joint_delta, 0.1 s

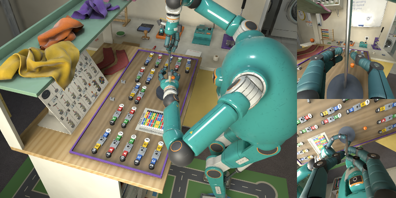R joints 127 46 -62 100 113 -105 -165, 410 -20 295, 0 0 -100, -30 -95 0, 3, tips 0 -11 145, 12 12 147, -12 6 147. L joints 57 65 -55 130 -69 -2 -140, 415 -18 163, 30 -96 0, -96 -30 -1, 18, tips 0 18 145, 12 -17 147, -12 -17 146. Torso joints 415. Base. Camera 185 1049 930, 23 -72 -66, -95 -30 0

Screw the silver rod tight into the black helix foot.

R516506476497510516660498t500508498i500494498m500500499 L500500499500500500500501t500500500i500500500m500500500 B500500500
